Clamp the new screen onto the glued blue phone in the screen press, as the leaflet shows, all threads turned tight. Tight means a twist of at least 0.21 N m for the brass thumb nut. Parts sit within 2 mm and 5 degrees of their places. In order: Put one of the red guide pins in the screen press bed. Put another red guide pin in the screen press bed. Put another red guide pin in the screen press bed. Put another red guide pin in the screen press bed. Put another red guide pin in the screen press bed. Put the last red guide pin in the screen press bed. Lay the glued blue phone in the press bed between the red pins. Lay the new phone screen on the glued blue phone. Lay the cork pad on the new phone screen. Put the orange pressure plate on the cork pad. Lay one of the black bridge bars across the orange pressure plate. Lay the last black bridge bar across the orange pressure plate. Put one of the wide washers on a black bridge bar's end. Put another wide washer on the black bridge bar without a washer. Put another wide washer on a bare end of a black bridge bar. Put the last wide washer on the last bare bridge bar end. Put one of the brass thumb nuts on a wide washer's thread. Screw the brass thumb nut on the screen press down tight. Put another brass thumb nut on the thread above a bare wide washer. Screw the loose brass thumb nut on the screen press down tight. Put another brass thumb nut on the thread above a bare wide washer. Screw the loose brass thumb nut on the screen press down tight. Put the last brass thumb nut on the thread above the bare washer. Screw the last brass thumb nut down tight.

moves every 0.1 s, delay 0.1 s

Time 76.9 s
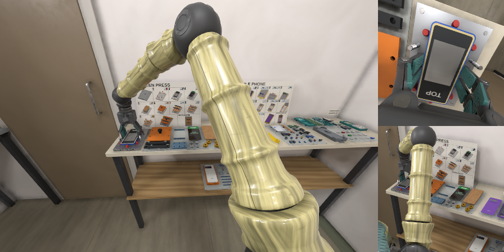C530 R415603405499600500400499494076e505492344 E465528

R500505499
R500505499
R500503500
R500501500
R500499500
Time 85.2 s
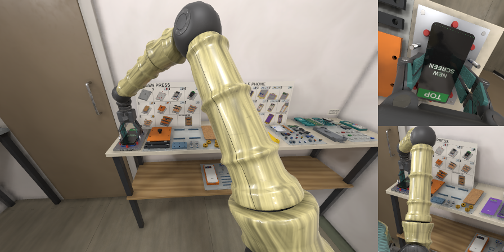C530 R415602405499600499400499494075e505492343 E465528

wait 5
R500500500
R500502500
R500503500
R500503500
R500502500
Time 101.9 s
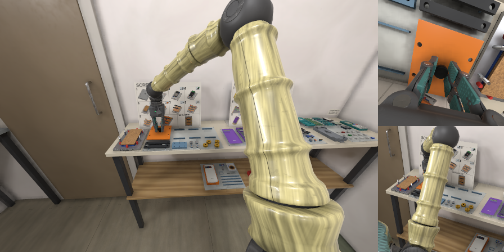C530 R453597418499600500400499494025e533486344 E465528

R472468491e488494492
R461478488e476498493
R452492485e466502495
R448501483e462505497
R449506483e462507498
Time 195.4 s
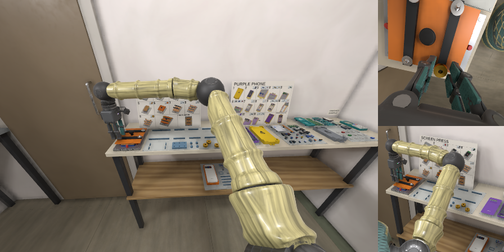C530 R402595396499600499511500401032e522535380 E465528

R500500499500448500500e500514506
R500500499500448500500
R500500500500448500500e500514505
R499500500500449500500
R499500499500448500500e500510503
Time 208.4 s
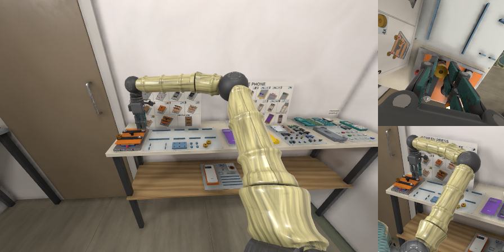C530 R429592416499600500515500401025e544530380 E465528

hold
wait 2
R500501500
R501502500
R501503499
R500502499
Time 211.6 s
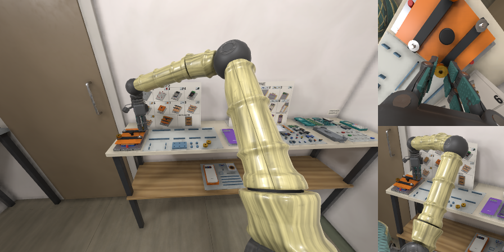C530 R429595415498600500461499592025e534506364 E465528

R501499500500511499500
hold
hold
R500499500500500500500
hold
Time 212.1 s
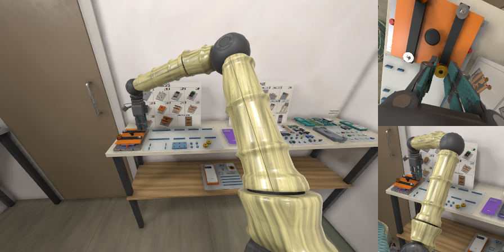C530 R429595415498600500489500599025e531503361 E465528

hold
hold
R500499500500500500500
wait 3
R500499500500499500510
R501499500500495500507
R501500500500488499500
R501501499500471499500e507511509
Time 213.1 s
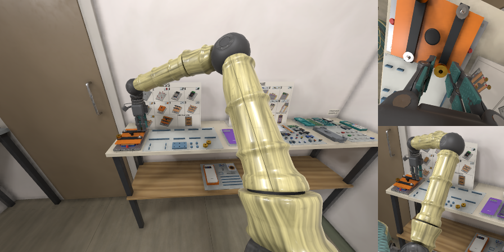C530 R429595416498600500487500599035e532503361 E465528

R500500499500455500500
R500500500500447500500e514520516
R500499499500446500500
R499500499500447500500e511519515
R499500499500446500500
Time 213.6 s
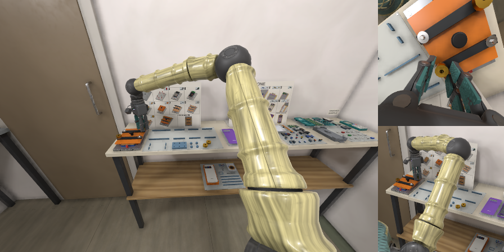C530 R429595415499600500420500560032e537510368 E465528

R500501500500446500500e508519513
R499501500500446500500
R500500500500446500500e507519511
R499499499500445500500
R500500500500446500500e506517510
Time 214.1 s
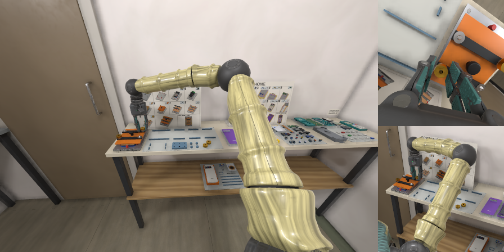C530 R429595415499600500407499464032e541520374 E465528

R499500499500446500500
R500500499500446500500e505516508
R499500499500446500500
R499500500500447500500e503515507
R499499500500448500500
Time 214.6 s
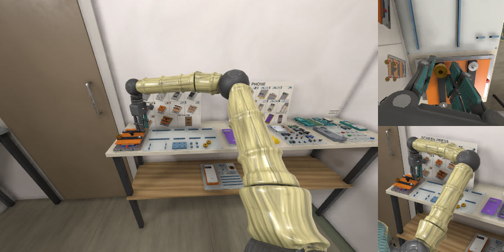C530 R429595415499600500481499402032e544529379 E465528

R500500499500448500500e504514506
R500500499501448500500
R500501500500449500500e503512505
R499500500500449500500
R499500500500448500500e502513505
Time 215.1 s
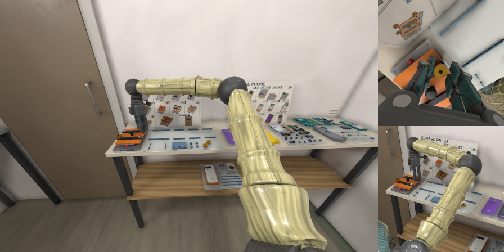C530 R429595415499600500571501429032e545535382 E465528

R500499499500449500500
R500500499500448500500e502513505
R500500499500448500500
R500500500500449500500e501511504
R499499500500449500500
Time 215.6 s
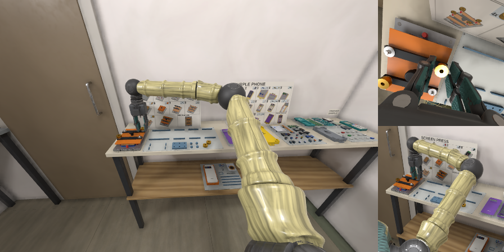C530 R429595415499600500598501518032e546542384 E465528

R499500499500454500500e500509503
R499500499500466500500
R500500499500480500485
R500500500500494500500
R500500500500506500500
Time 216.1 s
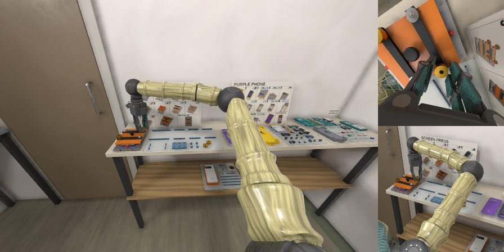C530 R429595415499600500563501578032e546545386 E465528

R500499499500517500500
R499499499500528500500e500497499
R499499499500540500500
R499500499500549500500e500492497
R499500499500552500500
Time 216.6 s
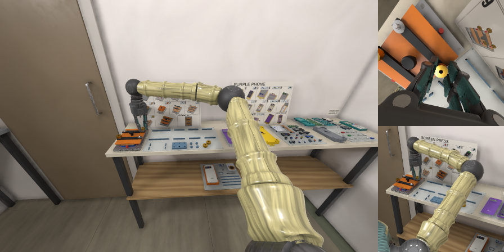C530 R429595415499600500588501548024e546543385 E465528

R499500499500552500492e500491496
R499500499500552500500
R499500499500552500500e499490496
R499500499500552500500
R500500499500552500500e499490496
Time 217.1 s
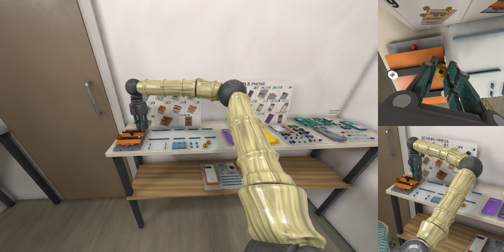C530 R429595415499600500589501454023e545538383 E465528

R500500499500552500500
R500500499500552500500e498489495
R499500499500552500500
R499500499500552500500e497488495
R500500499500552500500
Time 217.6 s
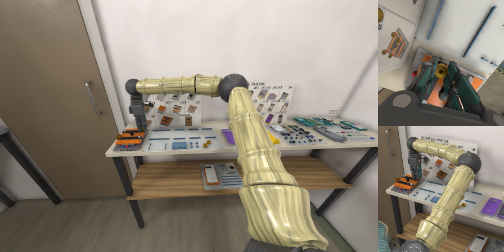C530 R429595415499600500512500401023e544531380 E465528

R500500499499552500500e497487494
R500500499500552500500
R500500499500552500500e496486492
R500500499499552500500
R500499499499552500500e495486492
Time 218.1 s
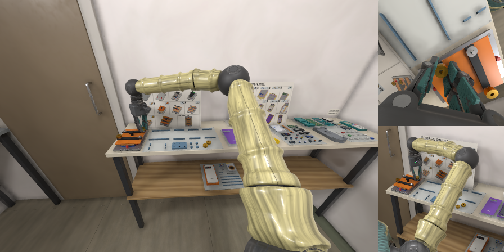C530 R429595416499600500424500434023e542524376 E465528

R500499499500552500500
R500499499500552500500e494485491
R500499499500552500500
R500499499500552500500e492484489
R500499499500552500500
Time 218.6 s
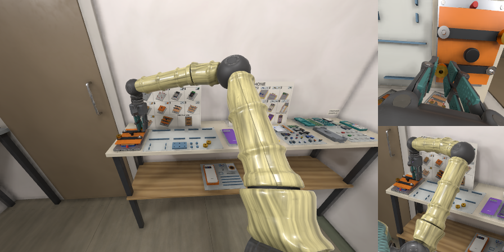C530 R429595415499600500403499526023e539515371 E465528

R500499499500552500500e490483487
R500499499500552500500
R500499499499551500500e488482486
R500499499500552500500e487482485
R500499500500543500500
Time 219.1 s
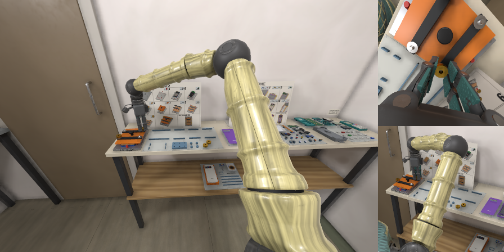C530 R429595415499600500467500594023e533505364 E465528

R500499500500522500500
hold
hold
R500499500500496500510
R500499500500489500509
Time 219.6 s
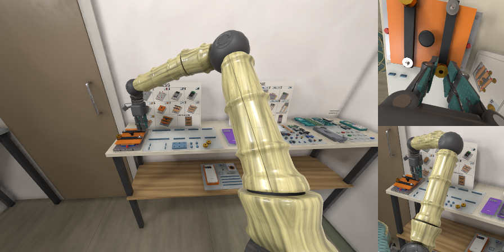C530 R429595415498600500505500600023e530501360 E465528

R500499499500472500500e509511510
R500500499500455499500
R500501500500448499500e513520517
R499500500500447500500
R500500500500446500500e513520515
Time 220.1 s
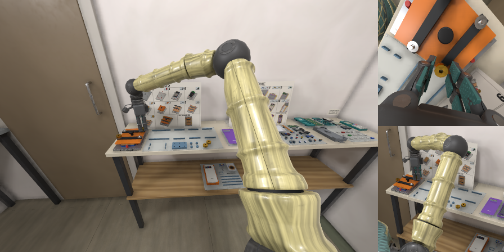C530 R429595415499600500448500585032e535508365 E465528

R500500499500445500500
R500501500500446500500e510520513
R499500499500446500500
R500500500500446500500e508518511
R499500499500446500500
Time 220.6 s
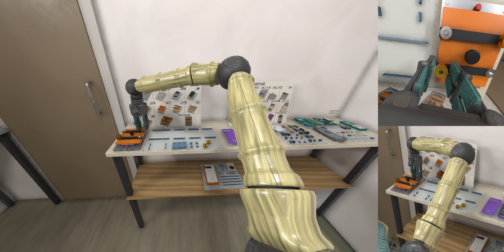C530 R429595415499600500400499501032e540517372 E465528

R500500500500445500500e506517510
R499500499500446500500
R500500499500446500500e505517509
R500500499500446500500
R500500500500446500500e504515508
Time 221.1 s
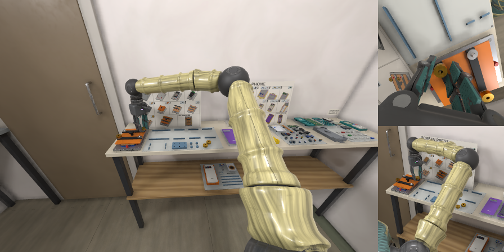C530 R429595415499600500447499415032e543526378 E465528

R499500500500446500500
R499500500500447500500e503514506
R500500499500448500500
R500500500500448500500e503514506
R499500499500448500500
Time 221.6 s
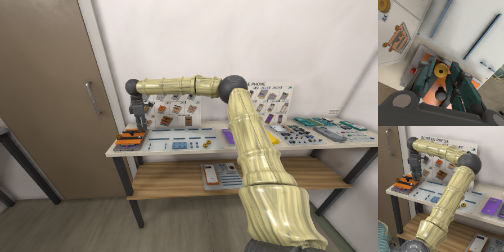C530 R429595415499600500543500410032e545534381 E465528

R499500499501449500500e502512505
R500500499500449500500
R500499500500449500500e502511504
R499500500500448500500
R500501499500448500500e501511504
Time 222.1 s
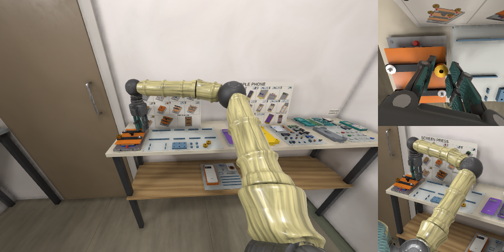C530 R429595415499600500599501484032e545540384 E465528

R500499499500449500500
R500500500500456500500e501510503
R499500500500467500500
R499500500500482500485
R500499499500495500500
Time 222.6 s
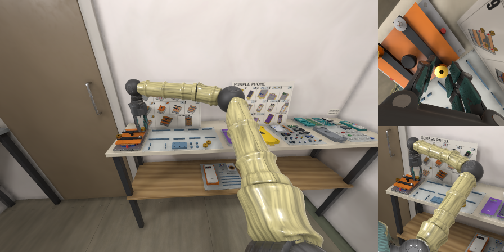C530 R429595415499600500578501563032e546545385 E465528

R500499499500507500500
R499499498500518500500
R499499499500530500500e500497499
R499499499500542500493
R499499499500549500500e500491497
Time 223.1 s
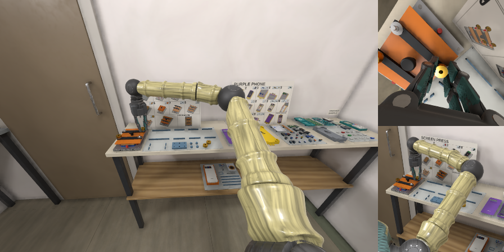C530 R429595416499600500589501546023e546544385 E465528

R499499499500552500504
R499499499500553500500e499490496
R499499499500553500500
R499499499500551500500e499490496
R499499499500552500500
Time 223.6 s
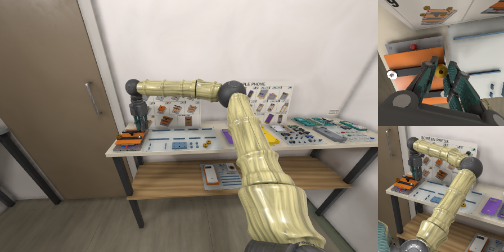C530 R429595415499600500589501455023e545538383 E465528

R499499499500552500500e499489495
R499499499500552500500
R499499499500551500500e498489495
R499499499500552500500
R499499499500552500500e497487494
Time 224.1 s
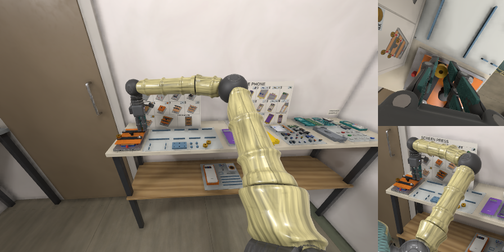C530 R429595415499600500513500401023e544532380 E465528

R499499499500553500500
R499499499500554500500e496486493
R499499499500554500500
R499499499500555500500e495485492
R499499499500555500500
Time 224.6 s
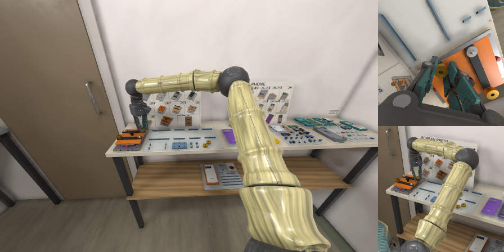C530 R429596415499600500424499435023e542524376 E465528

R500499499500554500500e495485491
R500499499500555500500
R500499499500554500500e493483489
R500499499500554500500
R500499499500554500500e491482488
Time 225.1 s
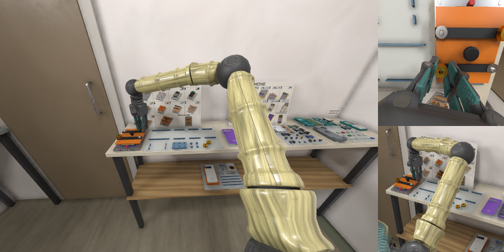C530 R429596415499600500402499522023e539515371 E465528

R500499499500554500500
R500499499500555500500e489481485
R500499499500554500500
R500498499500552500500e487482484
R500498499500534500500
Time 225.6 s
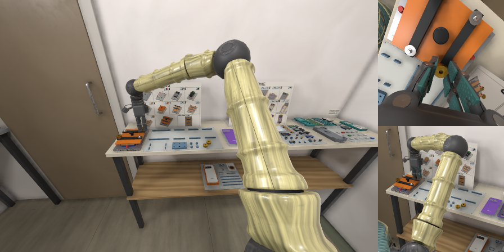C530 R429596415499600500477500597023e533505363 E465528

R500498499500513500500
hold
R500498499500500500500
hold
R500498499500499500510
R500498499500496500509
